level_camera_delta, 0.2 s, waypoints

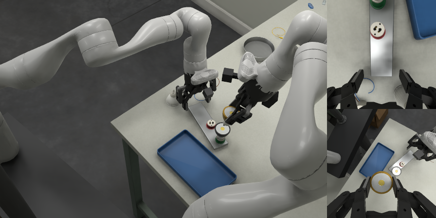R 190 818 619, -40 92 4, 27 7 96, 48. L 116 1037 824, 9 98 -19, -91 0 -42, 78. Camera 1073, 0 79 61, 100 0 0

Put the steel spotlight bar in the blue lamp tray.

R500500500500500500490 L501509498500500500460
